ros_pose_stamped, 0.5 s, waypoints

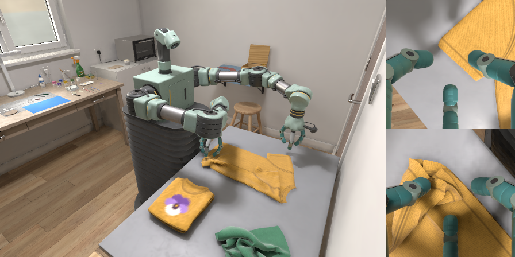R 315 -57 815, 0 -43 -90, -26 87 -42, 50, tips 0 -33 147, 28 17 146, -29 16 146. L 643 159 866, 0 0 -100, 19 -98 0, 44, tips 0 30 147, 26 -15 146, -26 -15 146. Base. Camera 789 -846 1483, -50 71 -50, 82 57 -2
right_pose: {position: {x: 0.3154, y: -0.0571, z: 0.8151}, orientation: {x: 0.126, y: -0.967, z: 0.220, w: 0.030}}
right_gripper: {position: 0.0500}
right_thumb: {thumb_x: 0.0000, thumb_y: -0.0330, thumb_z: 0.1466}
right_index: {index_x: 0.0285, index_y: 0.0166, index_z: 0.1465}
right_middle: {middle_x: -0.0286, middle_y: 0.0164, middle_z: 0.1463}
left_pose: {position: {x: 0.6434, y: 0.1591, z: 0.8658}, orientation: {x: 0.995, y: 0.096, z: 0.001, w: 0.002}}
left_gripper: {position: 0.0435}
left_thumb: {thumb_x: 0.0000, thumb_y: 0.0298, thumb_z: 0.1468}
left_index: {index_x: 0.0256, index_y: -0.0149, index_z: 0.1464}
left_middle: {middle_x: -0.0257, middle_y: -0.0152, middle_z: 0.1462}
base: {forward: 0.0000, left: 0.0000, turn_left: 0.000}

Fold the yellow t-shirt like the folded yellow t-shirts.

right_pose: {position: {x: 0.3023, y: -0.0773, z: 0.8650}, orientation: {x: 0.130, y: -0.992, z: 0.002, w: -0.002}}
right_gripper: {position: 0.0550}
right_thumb: {thumb_x: 0.0000, thumb_y: -0.0363, thumb_z: 0.1465}
right_index: {index_x: 0.0310, index_y: 0.0182, index_z: 0.1465}
right_middle: {middle_x: -0.0304, middle_y: 0.0175, middle_z: 0.1463}
left_pose: {position: {x: 0.6433, y: 0.1583, z: 0.8659}, orientation: {x: 0.995, y: 0.096, z: 0.001, w: 0.002}}
left_gripper: {position: 0.0440}
left_thumb: {thumb_x: 0.0000, thumb_y: 0.0300, thumb_z: 0.1468}
left_index: {index_x: 0.0260, index_y: -0.0149, index_z: 0.1463}
left_middle: {middle_x: -0.0256, middle_y: -0.0153, middle_z: 0.1464}
base: {forward: 0.0001, left: 0.0000, turn_left: 0.000}
